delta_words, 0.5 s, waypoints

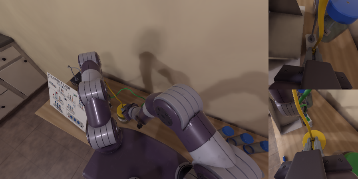R -66 653 312, -50 71 50, 71 0 71, 12. L -311 766 466, -53 71 46, 65 -1 76, 12. Base. Camera 831, 0 81 58, 100 0 0

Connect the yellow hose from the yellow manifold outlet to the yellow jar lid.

R right 2 down 16 near 3 tipnear 2 tipright 2 close 12 L down 13 near 3 tipnear 2 tipright 1 close 12 B500500500
